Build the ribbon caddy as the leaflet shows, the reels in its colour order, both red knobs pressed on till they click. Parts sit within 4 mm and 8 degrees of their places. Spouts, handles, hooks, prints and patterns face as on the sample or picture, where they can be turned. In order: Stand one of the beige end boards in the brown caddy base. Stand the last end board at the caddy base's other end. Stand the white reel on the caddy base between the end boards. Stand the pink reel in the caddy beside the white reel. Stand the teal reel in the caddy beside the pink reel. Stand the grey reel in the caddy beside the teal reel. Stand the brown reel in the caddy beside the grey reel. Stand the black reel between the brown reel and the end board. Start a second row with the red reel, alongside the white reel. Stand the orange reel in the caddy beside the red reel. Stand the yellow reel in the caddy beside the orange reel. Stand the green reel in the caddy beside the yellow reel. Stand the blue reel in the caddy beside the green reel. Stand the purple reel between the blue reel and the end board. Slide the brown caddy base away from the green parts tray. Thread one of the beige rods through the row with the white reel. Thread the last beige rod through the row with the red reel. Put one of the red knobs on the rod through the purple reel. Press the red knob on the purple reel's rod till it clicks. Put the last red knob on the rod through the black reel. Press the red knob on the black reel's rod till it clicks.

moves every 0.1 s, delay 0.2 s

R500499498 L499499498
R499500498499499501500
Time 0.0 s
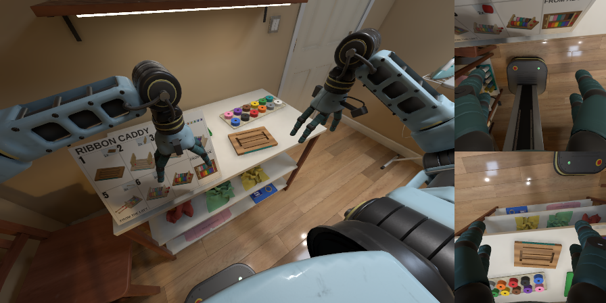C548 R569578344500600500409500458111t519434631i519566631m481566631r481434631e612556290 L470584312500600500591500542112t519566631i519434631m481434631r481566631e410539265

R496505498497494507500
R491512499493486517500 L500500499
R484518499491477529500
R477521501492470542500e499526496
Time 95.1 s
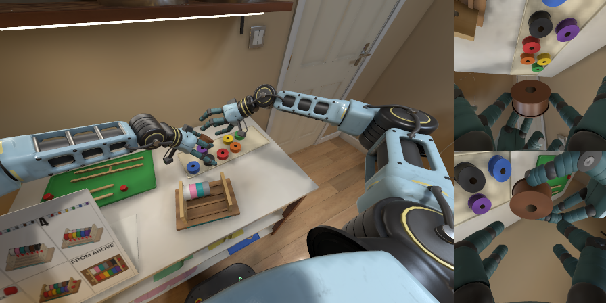C548 R484589362418557506448432448067t518459631i519542632m481541631r481459631e592554313 L476600347542573553428490569112t519592616i519405612m481466631r481535631e405541261

R489539510527472487500 L509512468489513525500
R485547503528469488500 L509512467488515525500
R484549497527467489500 L509512468487515524500
R484549491525467490500 L509512469487516523500
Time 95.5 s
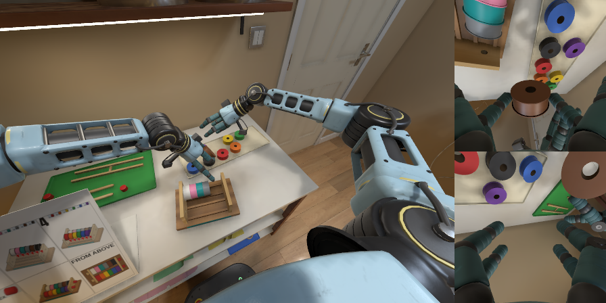C548 R482599368426567501460458418067t518459631i519542632m481541631r481459631e584556318 L478605337527588539443482580112t519592616i519405612m481466631r481535631e410535263

R485546489522469491500 L508510472488515521500
R487540489519473493500 L506508476489514518500
R489531490515479495500 L505506481491511515500
R492523492511485497500 L503504486493508511500
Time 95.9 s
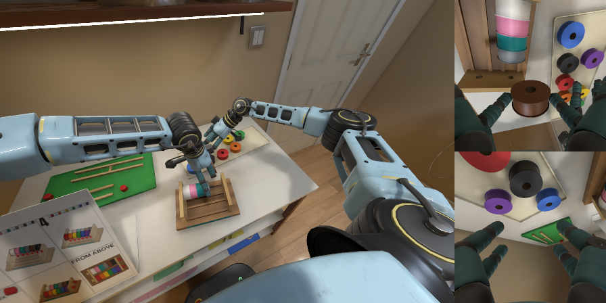C548 R477616365435575494494487401067t518459631i519542632m481541631r481459631e574562321 L481609326507597522464482591112t519592616i519405612m481466631r481535631e419532267

R494514494507490498500 L502503490495505507500
hold
hold
hold
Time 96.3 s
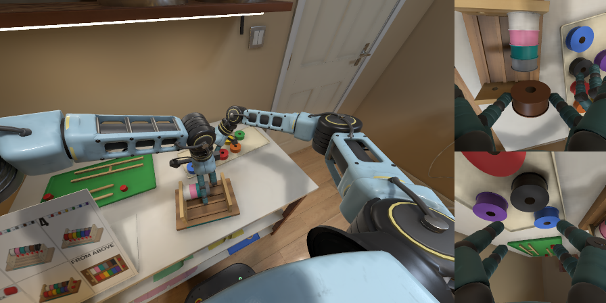C548 R475624363439579492512500401067t518459631i519542632m481541631r481459631e569565322 L482611322497599514474486596112t519592616i519405612m481466631r481535631e426532269

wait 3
R500499499
L499500500
hold
R500499499
hold
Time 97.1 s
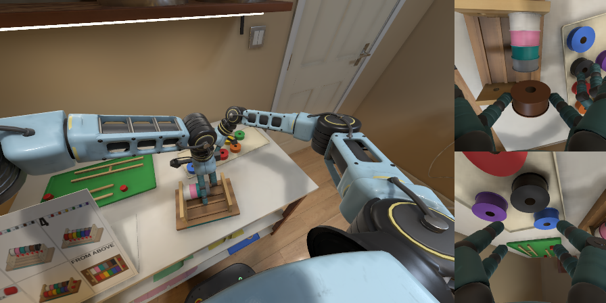C548 R474624363439579492513500401067t518459631i519542632m481541631r481459631e569565322 L482611322497599513475486596112t519592616i519405612m481466631r481535631e426532269

L500499498
hold
R500504499 L500504498
R500512499 L500514498
R499519498 L500525498501501500500
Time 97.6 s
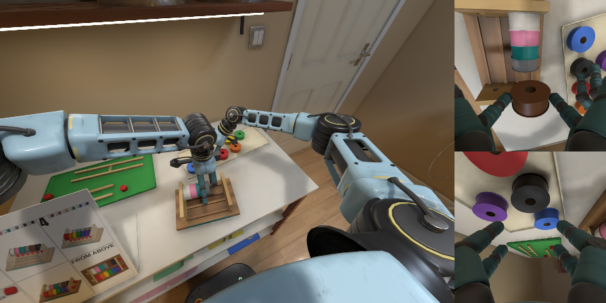C548 R475624363439579492513500401067t518459631i519542632m481541631r481459631e569565322 L482611322497599513475486596112t519592616i519405612m481466631r481535631e427532269

R499521498500500499500 L500534499
R500521499 L500537499
R500519499 L500535498
R500515498 L498527498
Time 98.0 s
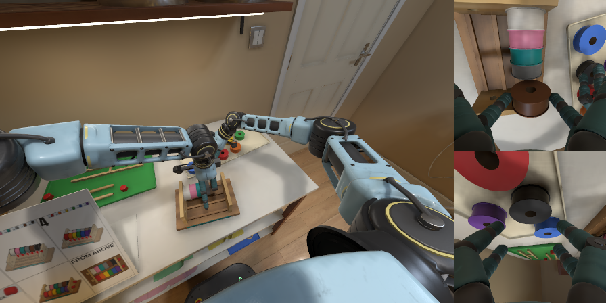C548 R474631363439579492513500401067t518459631i519542632m481541631r481459631e568568322 L482621322496599514476486596112t519592616i519405612m481466631r481535631e427536271

L497517497
L496509498
L496505497
hold
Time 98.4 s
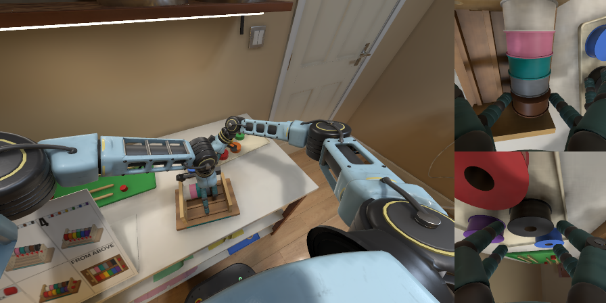C548 R475636363439579492513500401067t518459631i519542632m481541631r481459631e566570322 L481630321497599514476486596112t519592616i519405612m481466631r481535631e429541272

L498501498
hold
hold
Lm500493500r500507500
hold
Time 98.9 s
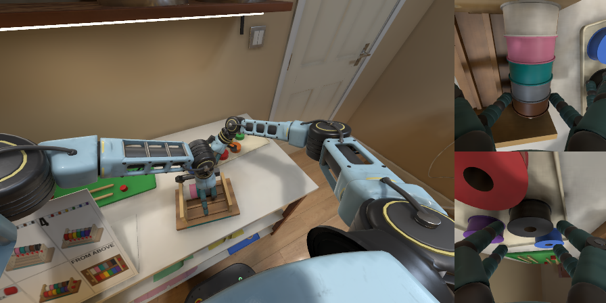C548 R475636363439579492513500401067t518459631i519542632m481541631r481459631e566570322 L481631321497599514476486596112t519592616i519405612m481466631r481535631e428541272

Lm500493500r500507500
Lm500494500r500505500
Lm500497500r500501500
Lm500499500
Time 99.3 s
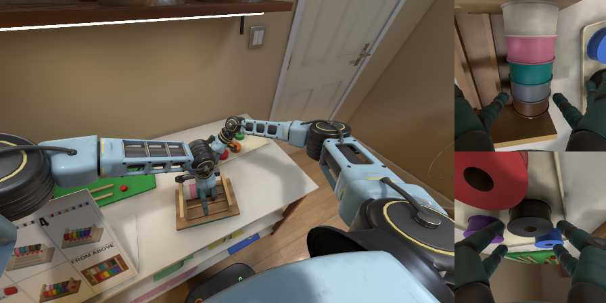C548 R475636363439579492513500401067t518459631i519542632m481541631r481459631e566570322 L480631321497599514476486596112t519592616i519405612m481460631r481541631e428541272

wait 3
Rt500505499i500496499m500494500r500505500 L499489499
Rt500505499 L499478499
Rt500505500i500496500r500505500 L496466499503498498500
Rt500505500i500495500m500495500r500505500 L492460499506496496500
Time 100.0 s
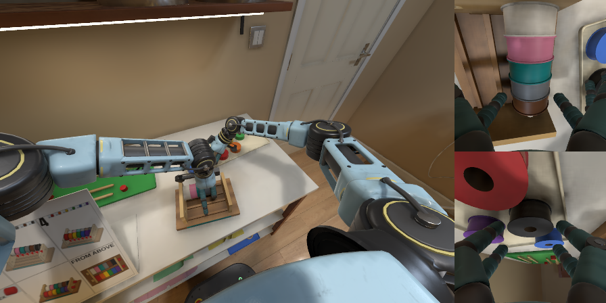C548 R475636363439579492513500401063t518461631i519540631m481539631r481461631e566570322 L480629321497599514476486596112t519592616i519405612m481458631r481542631e428541272

Ri500495500 L486463499510492493500
R499498499m500496500r500504500 L482470499514490490500e469475479
R499490499t500506500i500489499m500490499r500510499 L480476500516488488500
R500480499499501500500t500511498i500483497m500484497r500516497e502489502 L480479501516488487500
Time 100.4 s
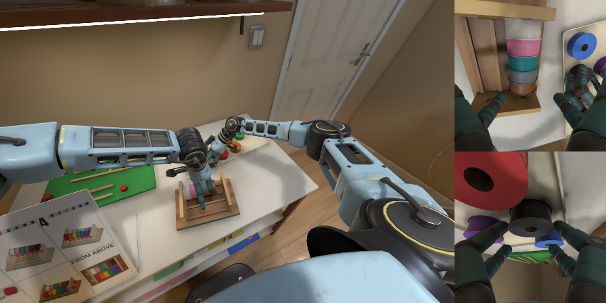C548 R474636363439579492513500401055t518465631i519537631m481534631r481466631e566570322 L477616322501597522469479593112t519592616i519405612m481458631r481542631e422533268

R502469498496503501500t500511498i500483497m500485497r500515497 L482480502516487486500
R503463498492507502500t500511498m500491498r500509498 L483481503516486485500
R505462498484514504500t500508499i500488498m500500501r500500501 L486482506515485485500
R508465498476520505500t500506500i500490499m500505502r500495502 L489484509514484484500
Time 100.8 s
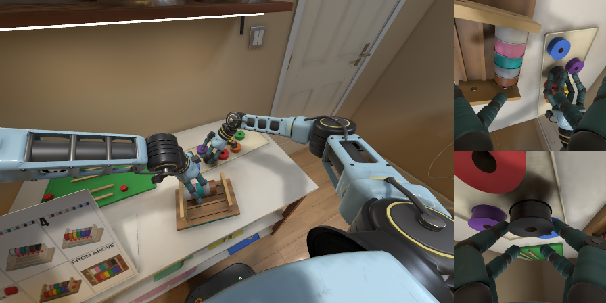C548 R475629363439579492510497401052t518467631i519535631m481520629r481480629e568567322 L471609323511590543451468581112t519592616i519405612m481458631r481542631e411526260

R510466498470523507500t500505500i500492499m500507502r500493502 L494487514512484482500
R511467499468524507500t500504500i500493500m500507501r500493501 L499489519510483481500
R511467499468524507500i500495500m500506501r500494501 L508493526506481479500
R510468498469522507500t500504500 L515497532503481478500e505526515
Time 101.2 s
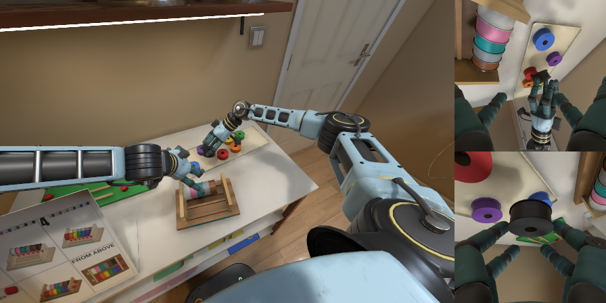C548 R478616363431571486488469406053t518466631i519535631m481523630r481476630e573564322 L468604328518579559430467564112t519592616i519405612m481458631r481542631e403527254

R508473496473519506500t500503500i500495500m500503501r500497501 L520504533500484479500e513526520
R506480494477515505500m500503500r500497500 L521510532499487483500e517524521
R501491491485510504500i500496500 L519515528499492489500
R497500489492505502500 L514518524
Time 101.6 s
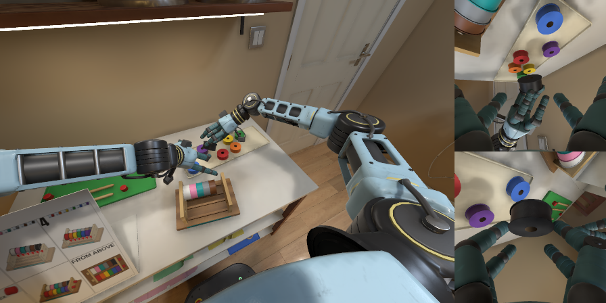C548 R481606362422560481469437429054t518466631i519536631m481528631r481471631e578563320 L473603339523572566412485546112t519592616i519405612m481458631r481542631e403536258

R496504491497502501500 L510518519500499498500
L506515514
L503510508
hold
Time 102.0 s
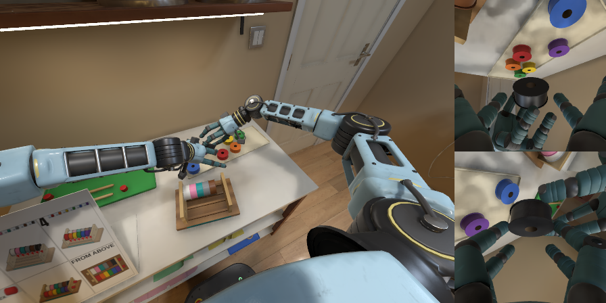C548 R480605359420556481466429438054t518466631i519537631m481530631r481470631e581563319 L477609348524571567409492541112t519592616i519405612m481458631r481542631e409543264

hold
hold
L500499499m500507500r500493500
hold
Lm500507500r500493500
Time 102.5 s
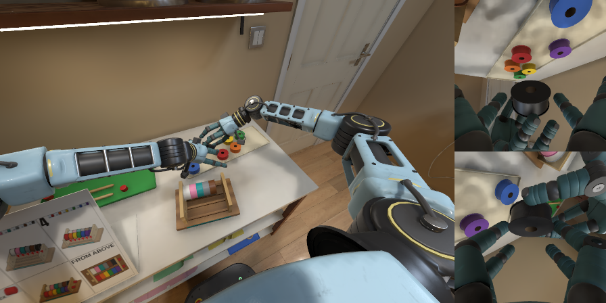C548 R480605359419556481466429438054t518466631i519537631m481530631r481470631e581563319 L478611349524570567409492541112t519592616i519405612m481458631r481542631e410545265

Lm500507500r500494500
Lm500507500r500494500
Lm500507499r500493499
hold
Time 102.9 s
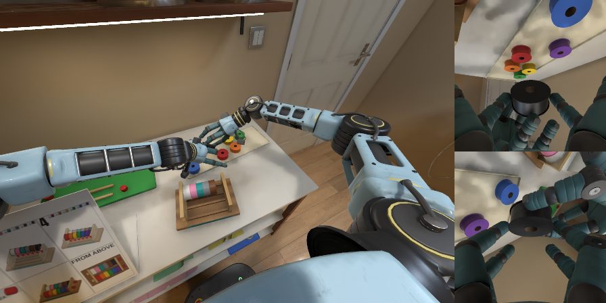C548 R480605359419556481466429438054t518466631i519537631m481530631r481470631e581563319 L478611349524570567409492542112t519592616i519405612m481466632r481536631e411545265

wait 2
Rt500501500i500498500
Rt500499500i500499500
Rt500498500i500502500m500502500r500498500
Rt500496500i500504500m500505500r500495500
Rt500492500i500509500m500511500r500489500
Rt500494500i500507500
Ri500502499m500508500
hold
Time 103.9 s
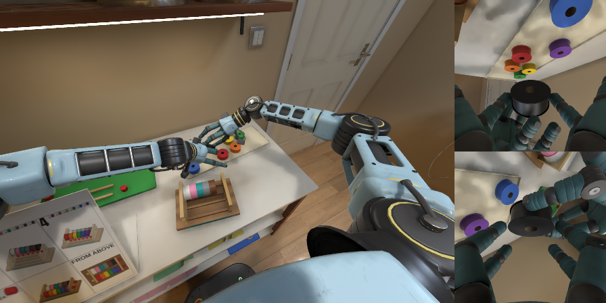C548 R480605359419556481466429438065t518460631i519542632m481536631r481464631e581563319 L478611349524570567409492542112t519592616i519405612m481466631r481535631e411545265

R501496502 L499502495500501501500
R504490507i500499500 L499506490498502502500
R508489513504498499500 L502506484496505506500
R512495517512494497500 L508502480492509512500e513481504
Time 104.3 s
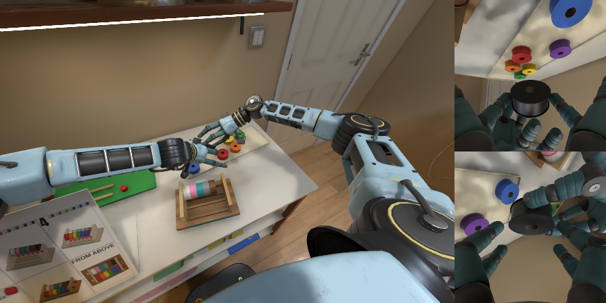C548 R480605360419556481466429438067t518458631i519542631m481541631r481459631e581563319 L478611349524571566410492542112t519592616i519405612m481466631r481535631e410545265

R512507517519489496500 L514498477488514518500e523474507
R511518513523487495500 L517495475485519522500e528474508
R509525510525485494500 L518495473484522523500
R508527508526485493500 L516495471483524523500
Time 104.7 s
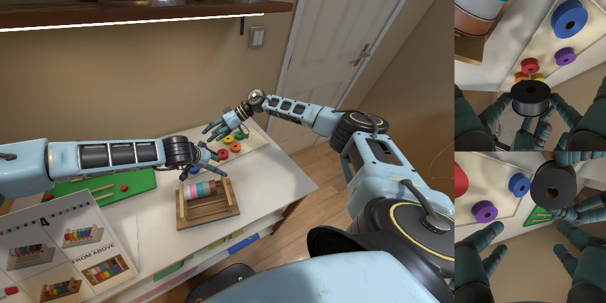C548 R484605366423561483470441425067t518458631i519542631m481541631r481459631e580562319 L481613342520580556417483554112t519592616i519405612m481466631r481535631e414540266

R507527507526485492500 L513495470483526522500
R507527506525484492500 L509496471483526521500
R507525506524484493500 L505497473484525518500
R507523506522485494500 L502499477486522515500
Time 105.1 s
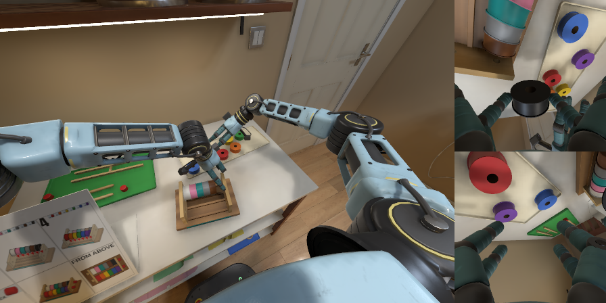C548 R487615369430571489482469407067t518458631i519542631m481541631r481459631e578563320 L486612332509594534442477579112t519592616i519405612m481466631r481535631e423535269

R506519505518488494500 L500499481489518511500
R505514503514491495500 L499499486492513508500
R503508501509494497500 L499499491495509505500
R501504500
